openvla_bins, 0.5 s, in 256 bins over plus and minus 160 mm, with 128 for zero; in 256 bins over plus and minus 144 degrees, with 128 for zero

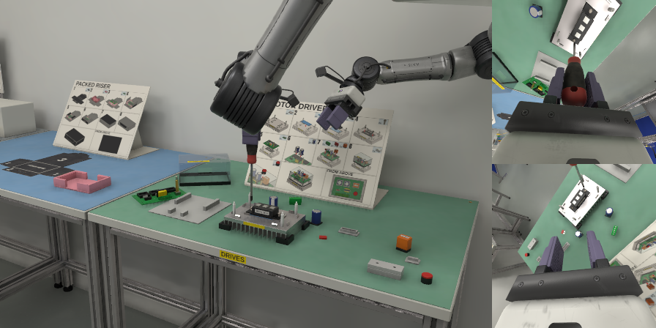R 219 -110 1261, -60 77 -20, -36 -3 93, 42. L 14 -66 1188, -2 96 28, -16 28 -95, 33. Base. Camera 1349, 1 -96 -28

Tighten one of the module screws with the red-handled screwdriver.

128 128 128 128 128 128 113 128 142 133 128 128 128 54 128 128 128
